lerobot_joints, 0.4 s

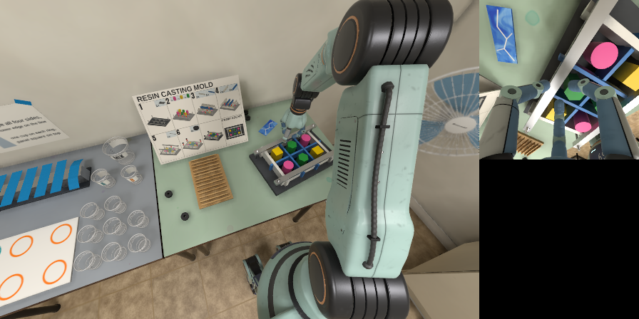R joints 22 32 101 6 39 145, 465 -188 896, 3 0 -100, -99 -16 -3, 34, tips 0 -25 146, 21 13 146, -22 13 147. Torso joints 278. Base. Camera 39 187 1515, 51 -18 -84, -33 -94 0
{"j1.pos": 21.6, "j2.pos": 32.4, "j3.pos": 100.6, "j4.pos": 5.7, "j5.pos": 38.6, "j6.pos": 145.1, "grip.pos": 24, "thumb_x.pos": 0.0, "thumb_y.pos": -25.1, "thumb_z.pos": 146.3, "index_x.pos": 21.3, "index_y.pos": 12.8, "index_z.pos": 146.1, "middle_x.pos": -21.8, "middle_y.pos": 12.9, "middle_z.pos": 146.8, "t1.pos": 278.3, "forward.pos": 0.0, "left.pos": 0.0, "turn_left.pos": 0.0}

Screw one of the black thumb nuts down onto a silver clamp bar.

{"j1.pos": 15.1, "j2.pos": 25.1, "j3.pos": 109.5, "j4.pos": 4.4, "j5.pos": 36.8, "j6.pos": 128.0, "grip.pos": 28, "thumb_x.pos": 0.0, "thumb_y.pos": -28.1, "thumb_z.pos": 147.3, "index_x.pos": 24.3, "index_y.pos": 13.8, "index_z.pos": 147.1, "middle_x.pos": -23.8, "middle_y.pos": 13.9, "middle_z.pos": 146.8, "t1.pos": 278.3, "forward.pos": 0.0, "left.pos": -0.1, "turn_left.pos": 0.0}
